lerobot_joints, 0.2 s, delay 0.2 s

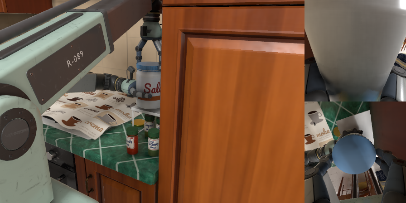R joints -11 107 253 0 -107 113, 682 -52 300, 0 0 -100, -22 -98 0, 101, tips 0 -63 145, 12 56 147, -12 55 147. L joints 0 77 233 89 -91 -13, 681 -76 196, -3 -100 -2, -100 3 0, 81, tips 0 52 145, 12 -47 146, -12 -46 146. Torso joints 715. Camera -50 -489 461, 81 48 -34, 51 -86 1
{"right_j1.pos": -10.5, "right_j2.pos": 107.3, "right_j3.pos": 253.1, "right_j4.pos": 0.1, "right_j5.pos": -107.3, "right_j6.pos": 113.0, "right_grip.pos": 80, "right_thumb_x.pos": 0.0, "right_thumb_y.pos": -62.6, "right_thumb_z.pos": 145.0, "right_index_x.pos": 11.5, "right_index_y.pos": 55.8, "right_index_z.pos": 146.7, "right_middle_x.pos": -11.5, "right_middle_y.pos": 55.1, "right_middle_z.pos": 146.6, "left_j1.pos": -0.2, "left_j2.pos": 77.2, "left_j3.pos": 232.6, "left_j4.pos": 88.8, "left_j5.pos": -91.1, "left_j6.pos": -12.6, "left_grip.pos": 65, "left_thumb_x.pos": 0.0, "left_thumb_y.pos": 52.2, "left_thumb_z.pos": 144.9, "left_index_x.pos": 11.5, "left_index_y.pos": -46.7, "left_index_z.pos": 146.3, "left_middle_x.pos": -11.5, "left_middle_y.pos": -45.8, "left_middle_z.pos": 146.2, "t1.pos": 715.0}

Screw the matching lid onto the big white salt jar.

{"right_j1.pos": -10.7, "right_j2.pos": 109.3, "right_j3.pos": 241.5, "right_j4.pos": 0.1, "right_j5.pos": -106.7, "right_j6.pos": 112.3, "right_grip.pos": 92, "right_thumb_x.pos": 0.0, "right_thumb_y.pos": -67.3, "right_thumb_z.pos": 146.1, "right_index_x.pos": 11.5, "right_index_y.pos": 65.8, "right_index_z.pos": 146.7, "right_middle_x.pos": -11.5, "right_middle_y.pos": 65.5, "right_middle_z.pos": 146.9, "left_j1.pos": -0.2, "left_j2.pos": 77.2, "left_j3.pos": 228.3, "left_j4.pos": 88.8, "left_j5.pos": -90.3, "left_j6.pos": -12.7, "left_grip.pos": 52, "left_thumb_x.pos": 0.0, "left_thumb_y.pos": 29.6, "left_thumb_z.pos": 144.3, "left_index_x.pos": 11.5, "left_index_y.pos": -31.2, "left_index_z.pos": 146.2, "left_middle_x.pos": -11.5, "left_middle_y.pos": -28.8, "left_middle_z.pos": 145.3, "t1.pos": 715.1}
